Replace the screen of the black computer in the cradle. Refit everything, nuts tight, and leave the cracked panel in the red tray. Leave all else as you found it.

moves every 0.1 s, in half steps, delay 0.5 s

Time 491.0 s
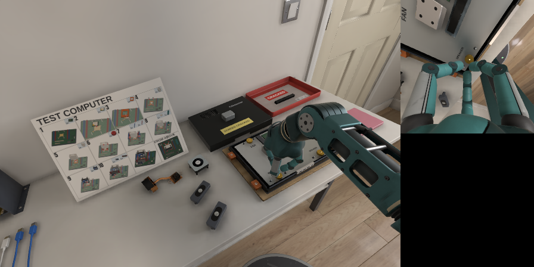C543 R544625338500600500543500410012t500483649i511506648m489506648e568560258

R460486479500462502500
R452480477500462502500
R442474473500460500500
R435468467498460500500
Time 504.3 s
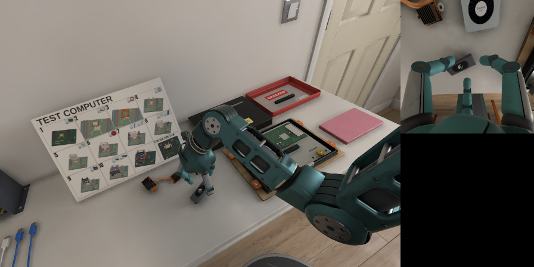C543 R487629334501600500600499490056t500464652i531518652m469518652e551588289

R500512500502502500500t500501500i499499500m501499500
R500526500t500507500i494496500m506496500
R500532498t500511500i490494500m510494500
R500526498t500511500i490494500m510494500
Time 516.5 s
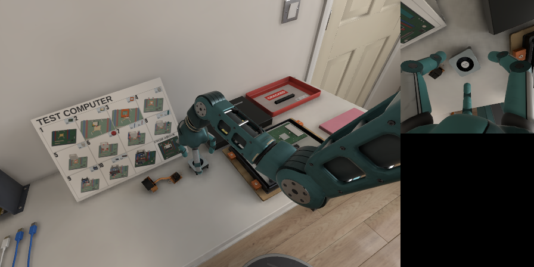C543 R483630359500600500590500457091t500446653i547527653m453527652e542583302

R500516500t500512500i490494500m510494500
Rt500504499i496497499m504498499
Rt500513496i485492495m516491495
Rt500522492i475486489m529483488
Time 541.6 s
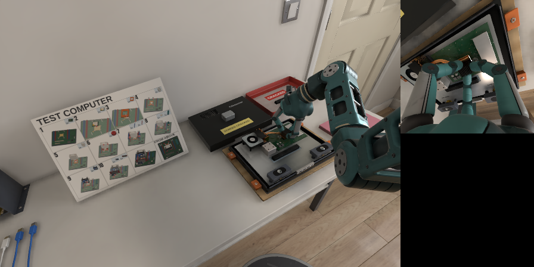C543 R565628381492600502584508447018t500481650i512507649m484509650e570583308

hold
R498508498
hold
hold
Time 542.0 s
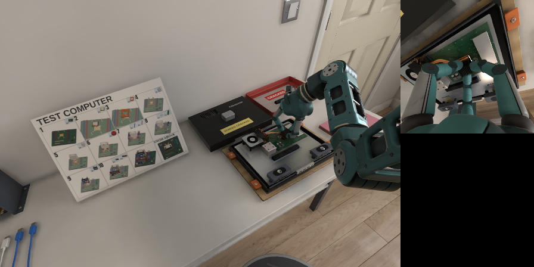C543 R565628381492600501584508447017t500481650i512507649m484509650e570584308

R500490498
R500472498500500500500
R500458500502500500500
R500460498504500499500
R501488496504500499500
R500518498
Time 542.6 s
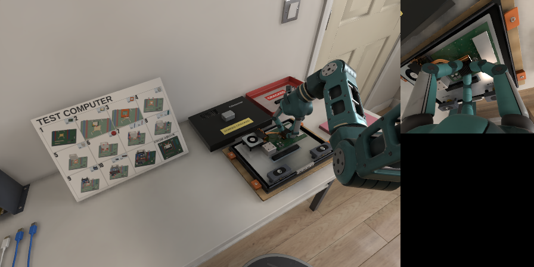C543 R565628381493600501584507447017t500481650i512507649m484509650e570584308

R500520500
hold
R500502500
hold
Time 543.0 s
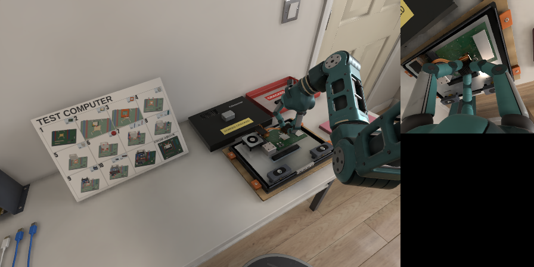C543 R565621381493600502584507447017t500481651i512507649m484509651e570583308

hold
hold
R500502502497500503500
R500508502494500507500
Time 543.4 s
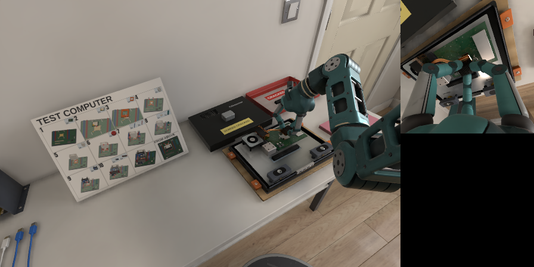C543 R565624380493600503584507447017t500481651i512507649m484509651e570584307

R500512502
R502514500
R500516500
R500516500
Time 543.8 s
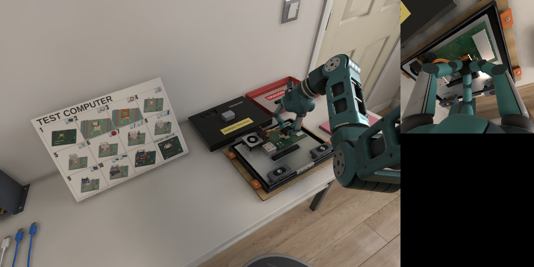C543 R565624380493600503584507447017t500481651i512507649m484509651e570584307

R500514500
R500512500
R500516500
R500518502t500523487i477486483
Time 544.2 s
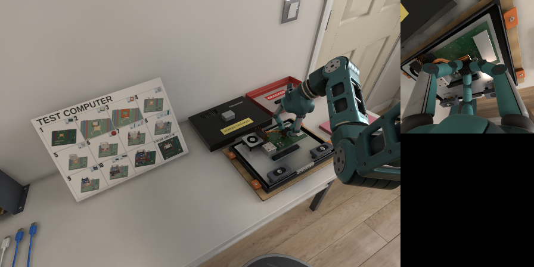C543 R565626381490600500584508447017t500481651i512507649m484509651e570583308

R500518500
R500524500
R500528500
R500530500498500500500
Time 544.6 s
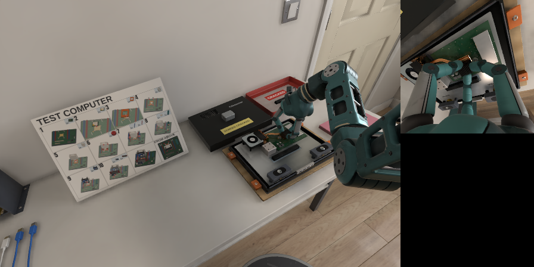C543 R565629380490600500584508447017t500481651i511506648m484509651e570584307

R500530500
R500528500
R500518502
R500506502
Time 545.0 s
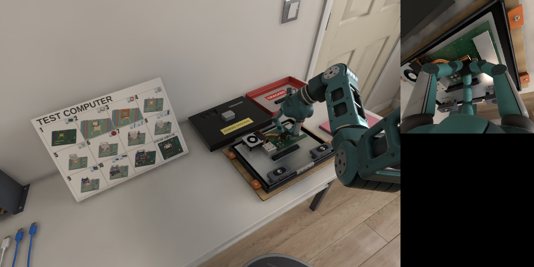C543 R565630380490599501584509447017t500481650i511506648m484509651e570583307

R500498502
R500494500
R500494500
hold
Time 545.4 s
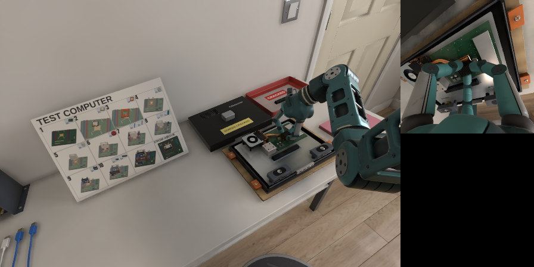C543 R565630380489599502584510447017t500481650i511506648m484509651e570583307

hold
R500494502t500512495i487493493m516491492
R500492502t500501500i499500500m501500500
Rt500499500i501500500m499500500
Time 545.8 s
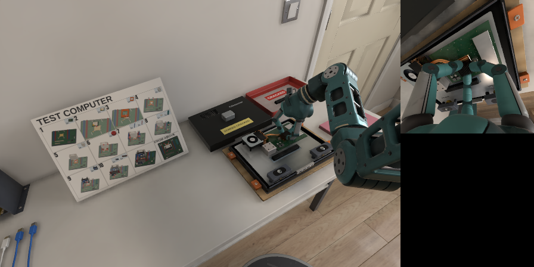C543 R565630380490599500584509447017t500481650i511506648m484509651e570584307

Rt500499499i501501499m499500499
Rt500498499i501501499m500500499
Rt500497500i502501500m500500499
Rt500490501i511506502m492505500
Rt500484502i517510503m484509500
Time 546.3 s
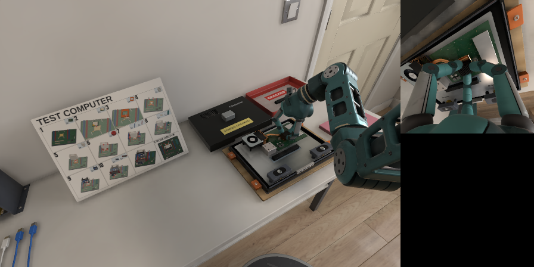C543 R565630380490599500584509447019t500480651i512507649m483510652e570584307

R500500498t500481501i521512502m481511500
Rt500483501i518511502m485509501
R500502498t500490500i512507501
hold
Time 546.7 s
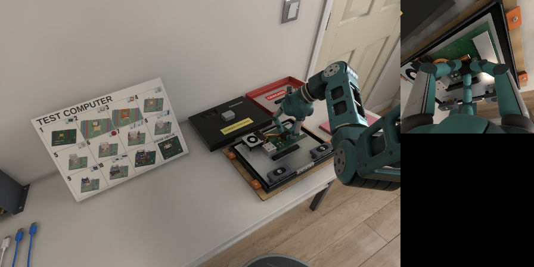C543 R565629381490599501584509447024t500478650i514508649m481511652e570584308

Rt500499500
hold
R500488498
R500464498
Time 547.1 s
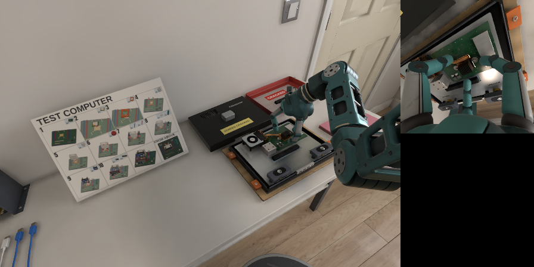C543 R565629381490599501584509447067t500457652i534520652m463521652e570584307

R485450511
R459452530500500498500
R432468549499500496500
R415488559499500494500
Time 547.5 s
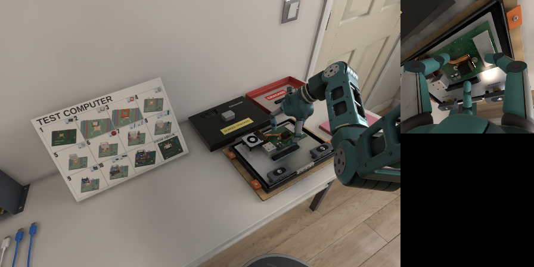C543 R565629380490599501584509447077t500453652i540523653m459524653e570584307

R408504564499502494500
R408508566
R408508564501502496500
R408506564501500496500
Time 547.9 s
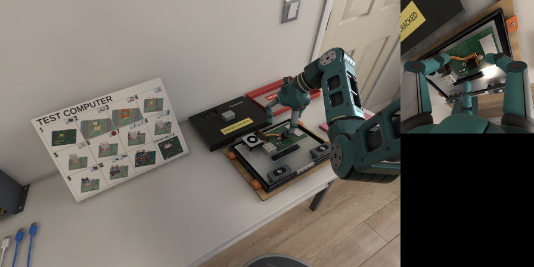C543 R560620384491600501584508447077t500453652i540523653m459524653e569582311

R408506564501500494500
R410506566501502494500
R420508558
R441506544502500498500
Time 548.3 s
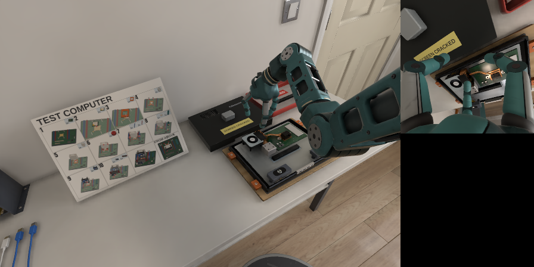C543 R541620398495600500584504446077t500453652i540523653m459524653e562577322

R466504525502500498500
R487500512
hold
hold
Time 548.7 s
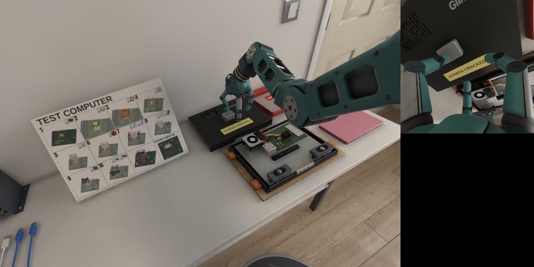C543 R521622411499600499584500445077t500453652i540523653m459524653e552566335

hold
hold
R500514500t500505500i496497500m505497500
R500528502500502500500
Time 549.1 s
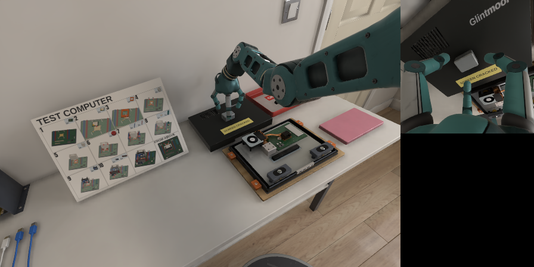C543 R515622416500600500584500445077t500453652i540523653m459524653e546557343

R500534502t500505500i496497500
R500530502t500505500i496497500m505497500
R500518500t500505500i496497500m505497500
R500506500t500505500i495497500m505497500
Rt500505500i495497500m505497500
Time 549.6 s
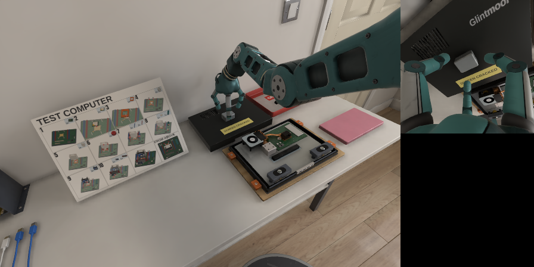C543 R515623416500600500584500445076t500454652i540523653m460523653e546557343

Rt500505500i495497500m505497500
Rt500505500i495497500m505497500
Rt500505500i495497500m505497500
Rt500505500i495497500m505497500
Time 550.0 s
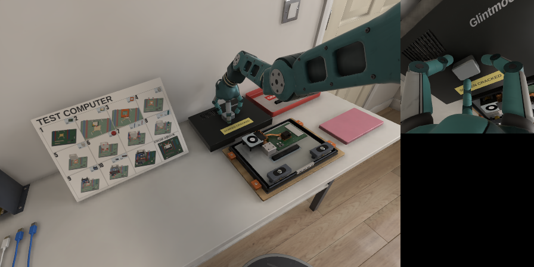C543 R515629416500600500583500444062t500461652i534520653m466520653e546555344

Rt500505500i495497500m505497500
Rt500505500i498499500m501499499
Rt500506498i492495497m509495496
Rt500517492i477487488m524486487
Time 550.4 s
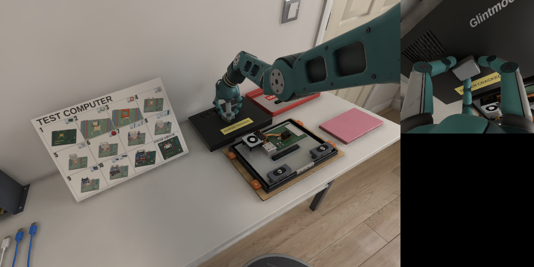C543 R515629416500600500583500444050t500466652i529517653m471517653e546555344

Rt500527486i466480477m535480477
Rt500521490i473484484m529483483
hold
hold
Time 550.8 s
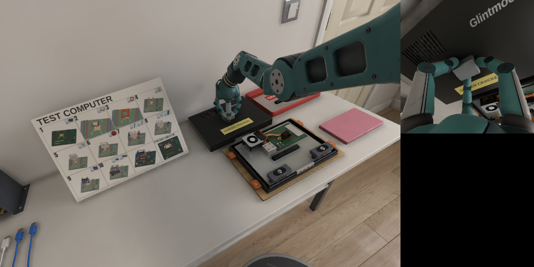C543 R515629416500600500583500444041t500472653i525514653m475515653e546555344

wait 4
R500496502
hold
hold
hold
R500484498
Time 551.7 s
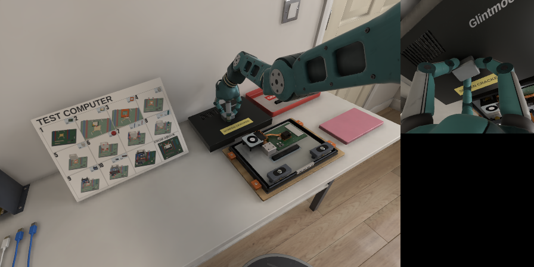C543 R515629416500600500583500444036t500474652i522513652m477514652e546555344

R500472498
R500468500
R500472500t500522489i472485483m530482482
R500482500t500525487i469483480m533480479
Rt500528485i466481476m536479475
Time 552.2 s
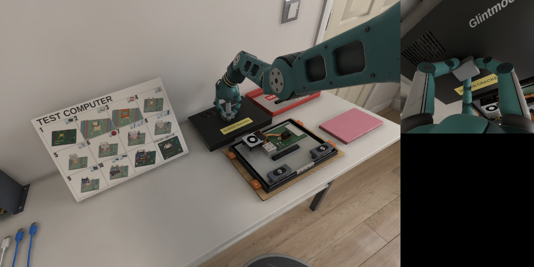C543 R515629416500600500583500444036t500474652i522513652m477514652e546554345

Rt500529484i465480475m537478474
hold
R500494500
R502474500
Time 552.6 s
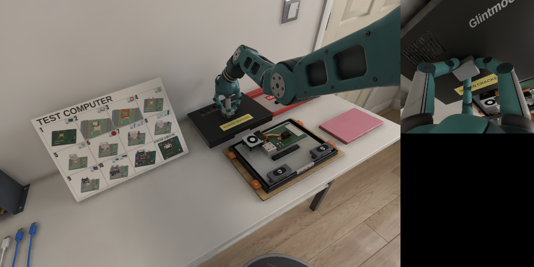C543 R515624416500600500583500444036t500474652i522513652m477514652e546556343

R503454497
R514438485
R530436466
R549458443
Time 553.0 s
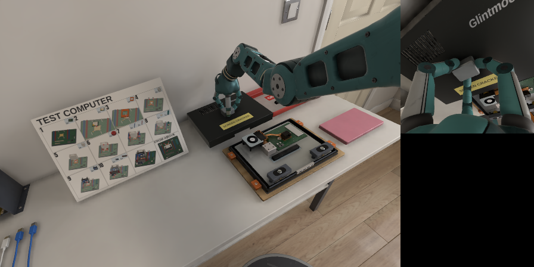C543 R515623416500600500583500444036t500474651i522512651m477513652e546557343

R563484426
R571500417
R571500419
R571502419
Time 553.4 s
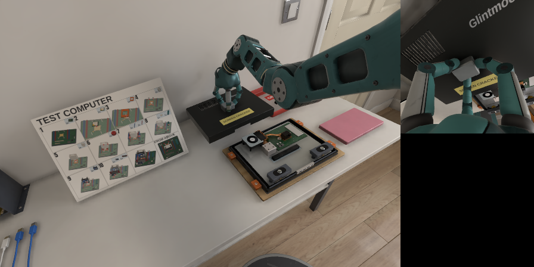C543 R516615415500600500583500444035t500474651i522512651m477513652e547559341

R571502419
R571502417
R571502419498500502500
R569502419
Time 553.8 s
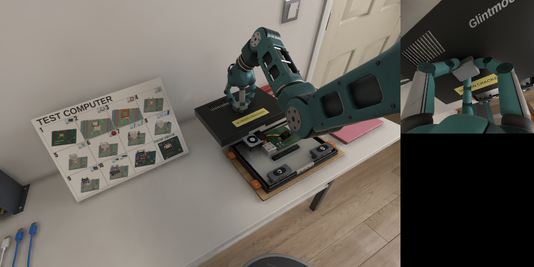C543 R528610401500600501583501444035t500474651i522512651m477513652e554572329

R564504424
R547516445i465481476m537477474
R527526471i465481476m537477474
R511520488i465481476m537477474
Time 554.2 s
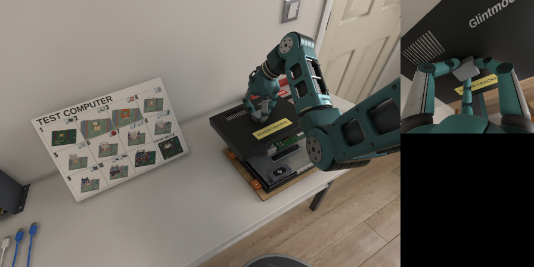C543 R543610385500600501583501444035t500474651i522512651m477513652e561581315

Ri465481476m537477474
Ri465481476m537477474
Ri465481476m537477474
R500498500i465481476m537477474
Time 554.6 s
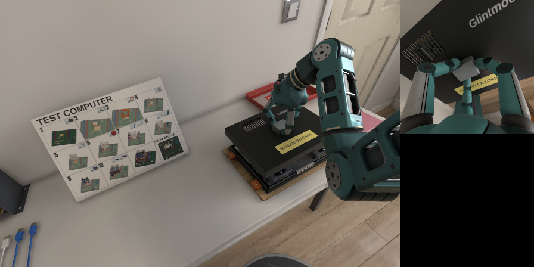C543 R555611369499600500583501444035t500474651i522512651m477513652e565586302

Ri465481476m537477474
Ri465481476m537477474
Ri465482476m537477474
R500500500i465482476m537477474
